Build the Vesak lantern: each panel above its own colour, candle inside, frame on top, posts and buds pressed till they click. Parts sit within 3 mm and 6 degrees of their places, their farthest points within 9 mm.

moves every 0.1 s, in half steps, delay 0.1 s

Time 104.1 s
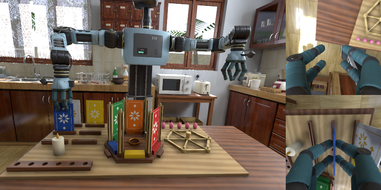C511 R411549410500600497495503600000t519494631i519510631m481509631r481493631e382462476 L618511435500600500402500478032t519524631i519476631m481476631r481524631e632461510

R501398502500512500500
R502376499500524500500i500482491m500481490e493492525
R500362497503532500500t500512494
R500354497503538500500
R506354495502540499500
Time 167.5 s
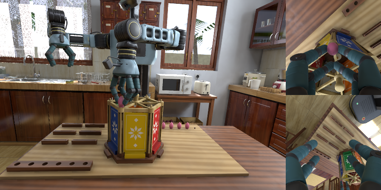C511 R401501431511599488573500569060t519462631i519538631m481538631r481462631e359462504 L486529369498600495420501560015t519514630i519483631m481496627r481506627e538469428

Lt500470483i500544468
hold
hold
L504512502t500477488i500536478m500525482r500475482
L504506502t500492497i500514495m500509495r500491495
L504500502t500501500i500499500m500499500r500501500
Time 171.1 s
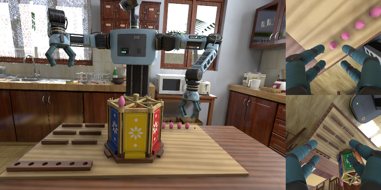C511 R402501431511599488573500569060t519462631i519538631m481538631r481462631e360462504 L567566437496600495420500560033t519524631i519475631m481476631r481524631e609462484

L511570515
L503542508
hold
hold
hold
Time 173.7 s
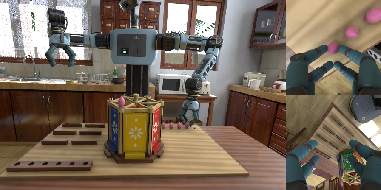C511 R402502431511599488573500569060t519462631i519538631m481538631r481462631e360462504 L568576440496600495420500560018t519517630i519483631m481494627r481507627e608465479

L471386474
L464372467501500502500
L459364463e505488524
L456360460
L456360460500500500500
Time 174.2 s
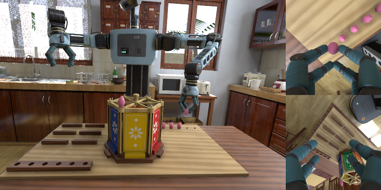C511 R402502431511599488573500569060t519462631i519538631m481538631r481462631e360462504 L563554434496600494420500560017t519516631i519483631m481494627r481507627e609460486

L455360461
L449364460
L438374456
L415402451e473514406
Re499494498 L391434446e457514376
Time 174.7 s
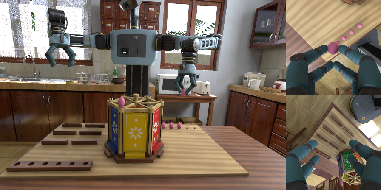C511 R402501431511599488573500569060t519462631i519538631m481538631r481462631e360463503 L553527426496600494420500560017t519516631i519483631m481494627r481507627e609460483

L373464444e438514357
L364484443
L362492442
L360496444
L360498446
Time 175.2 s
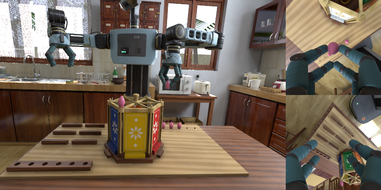C511 R402502431511599488573500569060t519462631i519538631m481538631r481462631e360463504 L532519415496600495420500560017t519516631i519483631m481494627r481507627e597463456

L360498446
L358498445
L358498445
L358500445
L360500446
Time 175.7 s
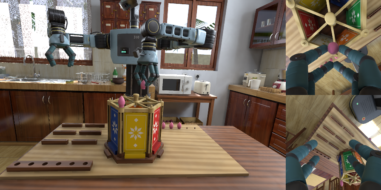C511 R402502431511599488573500569060t519462631i519538631m481538631r481462631e360463504 L501519402496600496420500560017t519516631i519483631m481494627r481507627e573466436

L364504446
L375508450
L407524464
L446538480
L479534491
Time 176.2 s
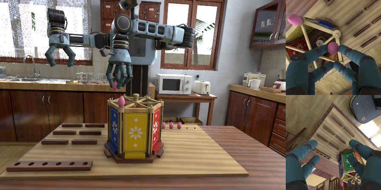C511 R401502431511599488573500569060t519462631i519538631m481538631r481462631e360463504 L477520392497600496420500560017t519516631i519483631m481494627r481507627e546466428

L496522498
hold
hold
hold
hold
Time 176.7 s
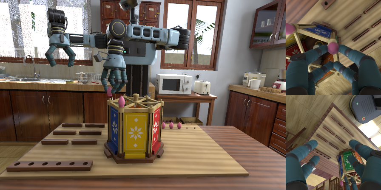C511 R402502431511599488573500569060t519462631i519538631m481538631r481462631e360463504 L472525390496600495420500560017t519516631i519483631m481494627r481507627e542468428

hold
hold
L508498501
hold
hold
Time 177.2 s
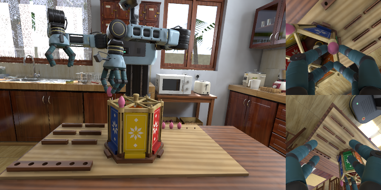C511 R401502431511599488573500569060t519462631i519538631m481538631r481462631e359463504 L472525390496600495420500560017t519516631i519483631m481494627r481507627e543468428

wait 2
L501504502502500499500t500487495i500521491m500510495r500490495
L500508500503500498500t500477489i500534481m500523486r500478486
L501514502t500470482i500543469m500531475r500469475
L501518502i500543468m500531475r500469475
L501524502t500470483i500544468m500531475r500468475
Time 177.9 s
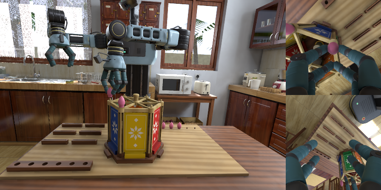C511 R401502431511599488573500569060t519462631i519538631m481538631r481462631e359463504 L472526389497600496420500560016t519515630i519483630m481496627r481506627e542469428

L502526503i500544467
L504526502
L504524502
L502522503
L501520502502500499500
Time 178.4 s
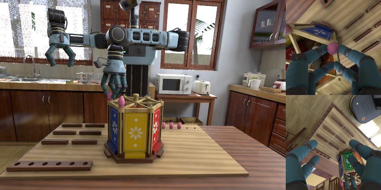C511 R401501431511599488573500569060t519462631i519538631m481538631r481462631e359462504 L472529389496600495420500560015t519515630i519483630m481496626r481506627e541470429

L503520500
hold
hold
L504512502t500477488i500535479m500525482r500475482
L504506502t500492497i500513495m500509495r500491495
L503500500t500501500i500499500m500499500r500501500
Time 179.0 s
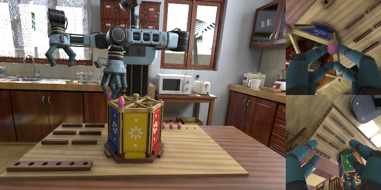C511 R401502431511599488573500569060t519462631i519538631m481538631r481462631e360463503 L472530389496600494420500560016t519515629i519483630m481496627r481506627e541471429

L503492500t500503500i500497500m500497500r500503500
L502480503t500505500i500495500m500495500r500504500
L506464505t500508501i500492500m500487502r500512502
L522444514t500508501i500494500m500485503r500513503
L544436523t500504501i500498500m500487503r500512503
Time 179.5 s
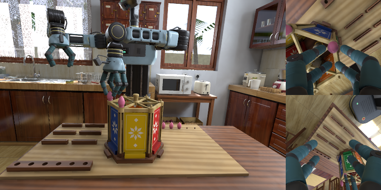C511 R401502431511599488573500569060t519462631i519538631m481538631r481462631e360463504 L472526389497600496420500560030t519522630i519477630m481488628r481514628e541469428

L574448537m500491502r500508502
L605470550500500500500i500501500
L625488560i500500501m500497501e632490528
L634496566
L635498567
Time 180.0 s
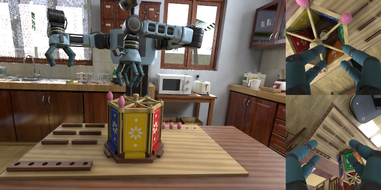C511 R401502431512599488573500569060t519462631i519538631m481538631r481462631e359463504 L489519397496600495420500560033t519525631i519475631m481476631r481523631e559466430

L637500569
L635500567500500500500
L635500567
L635500567
L637502569
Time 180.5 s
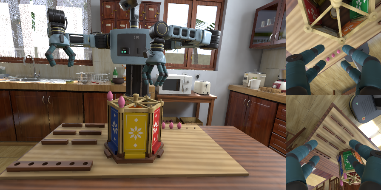C511 R401502431512599488573500569060t519462631i519538631m481538631r481462631e359463504 L516518411496600494420500560034t519525631i519475631m481476631r481524631e585465444

L634514568
L625530567
L605562562
L583590556
L564614550
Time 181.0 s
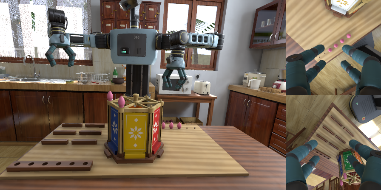C511 R402501431511599488573500569060t519462631i519538631m481538631r481462631e360463504 L540525423496600494420500560034t519525631i519475631m481476631r481524631e604463468

L551626547500500500500
L546630543
L545632544
L545632544
L542632544500500500500
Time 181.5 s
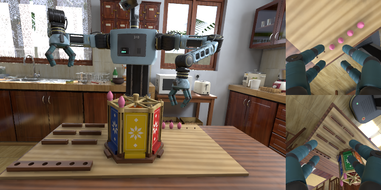C511 R402502431511599488573500569060t519462631i519538631m481538631r481462631e360463504 L550550432496600495420500560034t519525631i519475631m481476631r481524631e607463478

L538626542
L533616535
L522594526
L512572513
L505542506
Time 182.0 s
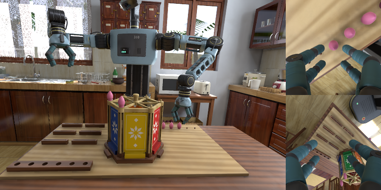C511 R402502431511599488573500569060t519462631i519538631m481538631r481462631e360463504 L557573438496600495420500560034t519525631i519475631m481476631r481524631e606468475

hold
L500506503
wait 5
L498498501
hold
L497500500
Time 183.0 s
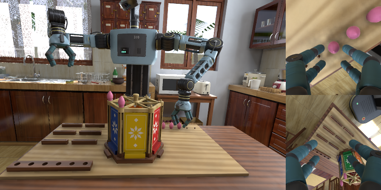C511 R402502431511599488573500569060t519462631i519538631m481538631r481462631e360463504 L557578439496600495420500560034t519525631i519475631m481476631r481524631e605470473

L498500501
hold
hold
Lt500495500i500506500m500505500r500495500
L501502502t500498500i500503499m500502500r500499500
Lt500496499i500508498m500507498r500493498
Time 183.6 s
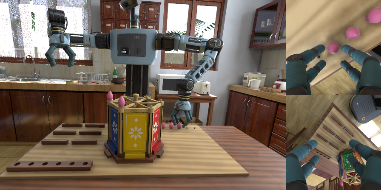C511 R402502431511599488573500569060t519462631i519538631m481538631r481462631e360463504 L557578439496600495420500560029t519523631i519477631m481477631r481522631e605470473

Lt500496500i500505500m500505500r500496500
L500500503
Lt500497501i500503501r500498501
Lt500501501i500499501m500503501r500497501
L500496503t500499500i500502499m500501500r500500501
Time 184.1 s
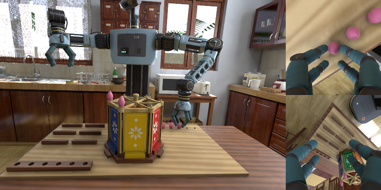C511 R402502431511599488573500569060t519462631i519538631m481538631r481462631e360463504 L557578439496600495420500560021t519519631i519482631m481483631r481518631e605471473

L501482502t500495498i500508497m500506498r500494498
L500462500t500491496i500514494m500511495r500489495
L492434493t500489496i500517494m500514494r500486494
L482408486i500516494
L470386475i500517494
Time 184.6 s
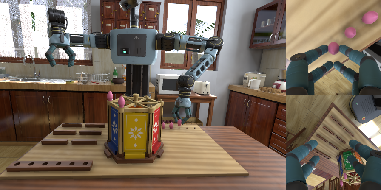C511 R402502431511599488573500569060t519462631i519538631m481538631r481462631e360463504 L557574439496600495420500560018t519517630i519483630m481492627r481508628e606468475

L462374468
L459366463
L457364462
L456362463
L455362461
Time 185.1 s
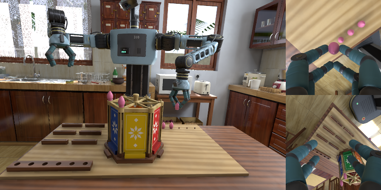C511 R402502431511599488573500569060t519462631i519538631m481538631r481462631e360463504 L550549432496600494420500560017t519517630i519484631m481494627r481507627e608463478

L454364457
L450372448
L441400426
Re500500497 L435430404e447504393
L426460385e431502382
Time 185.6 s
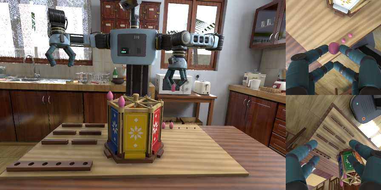C511 R402501431511599488573500569060t519462631i519538631m481538631r481462631e360463504 L539522420496600495420500560017t519517630i519484631m481494627r481507627e605463470

L425480377
L424492372
L424496372
L424498372
L425498374
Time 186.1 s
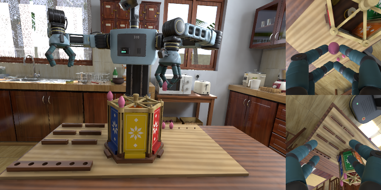C511 R402502431511599488573500569060t519462631i519538631m481538631r481462631e360463504 L526519397496600496420499560017t519517630i519484631m481494627r481507627e589464447

L427504375
L432510383
L450526415
L470538452
L489534481
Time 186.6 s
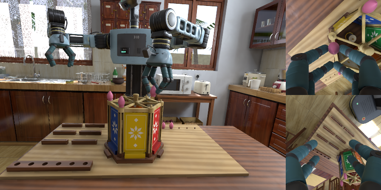C511 R401502431511599488573500569060t519462631i519538631m481538631r481462631e360463504 L512521372496600496420499560017t519517630i519484631m481494627r481507627e566466433

hold
hold
hold
hold
hold
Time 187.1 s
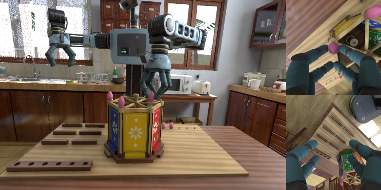C511 R402501431511599488573500569060t519462631i519538631m481538631r481462631e360463504 L511524370496600495420500560017t519517630i519484631m481494627r481507627e563467432

L500504500t500482493i500528486m500515492r500485492
L502508499500500497500t500472486i500540473m500528480r500472480
L502512499t500470483i500543468m500531476r500469476
L503514500t499469482i500544466m500531475r500469475
L501518502
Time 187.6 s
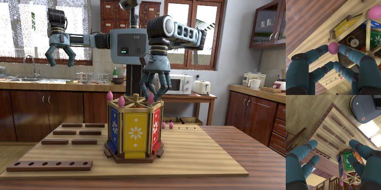C511 R402502431511599488573500569060t519462631i519538631m481538631r481462631e360463504 L511526370497600495420500560016t519516630i519485631m481496626r481505627e562468431

L502520503t500470483
L502522503
L502522503
L501522502
L501524502
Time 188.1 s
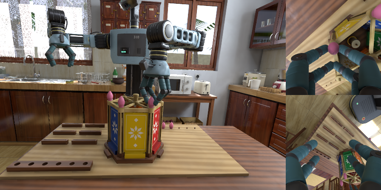C511 R402501431511599488573500569060t519462631i519538631m481538631r481462631e360463504 L511529370497600495420501560015t519516630i519484631m481496626r481505627e562469431

L501524502
hold
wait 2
L503516500t500484493i500526487m500517489r500482489
L503508500t500500501i500500501m500501500r500501500
L503502500t500502500i500498500m500498500r500502500
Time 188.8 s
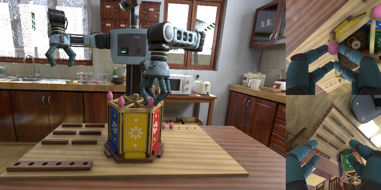C511 R401501431511599488573500569060t519462631i519538631m481538631r481462631e360463503 L511530370496600493420501560015t519516629i519484630m481496626r481505627e562470432

L503494500t500504500i500496500m500496500r500504500
L501476502t500507500i500494500m500489502r500510502
L503456508t500508501i500493500m500486503r500512503
L510442527i500495500m500487503r500512503
L519436553t500501501m500490502r500509502
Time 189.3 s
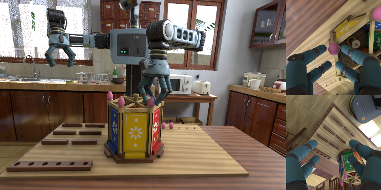C511 R401502430511599488573500569060t519462631i519538631m481538631r481462631e360463504 L511528369497600495420501560029t519523630i519478631m481486628r481514629e562469431

L532450585r500506501
L542472613m500496501e597484545
Re499492498 L549490632501500502500
L552498643
L553498647
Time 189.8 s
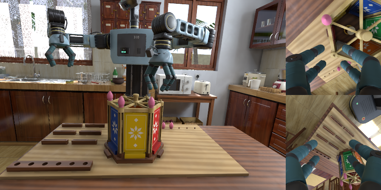C511 R401502431511599488573500569060t519462631i519538631m481538631r481462631e360463504 L515519383497600494420502560033t519524631i519475631m481477630r481523631e577465438

L553502647501500502500
L552510646
L552524640
L552554618
L552586596504500502500
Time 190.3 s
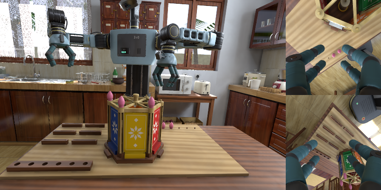C511 R402502431511599488573500569060t519462631i519538631m481538631r481462631e359462504 L527520414496600492420501560033t519524631i519475631m481476631r481524631e596464455

L549612571
L546626556
L544634550
L544636547
L545636544
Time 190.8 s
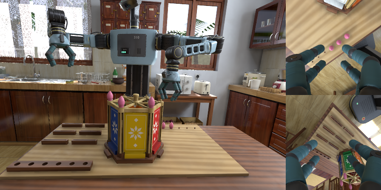C511 R402502431511599488573500569060t519462631i519538631m481538631r481462631e359462504 L536542429495600494420500560033t519524631i519475631m481476631r481524631e603467468

L543634545
L539628541
L534618537e489526488
L523598525
L513574515
